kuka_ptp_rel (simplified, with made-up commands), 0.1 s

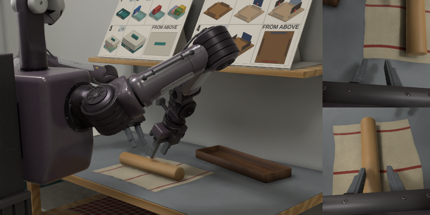R joints -49 135 40 117 -24 21 89, 476 -77 70, 13 56 -82, 98 -22 0, 42. L joints 110 25 -128 69 -42 53 47, 599 99 52, -12 -52 -85, -98 22 0, 33. Torso joints 611. Base. Camera -882 -1075 521, 80 58 -18, 58 -81 -4

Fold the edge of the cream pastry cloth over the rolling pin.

R: PTP_REL {A1 0.33, A2 -0.43, A3 -1.17, A4 -2.13, A5 -0.43, A6 1.96, A7 -2.01}
R: GRIP(39.3)
L: PTP_REL {A1 -0.97, A2 -1.37, A3 0.63, A4 -1.08, A5 0.22, A6 -0.41, A7 0.61}
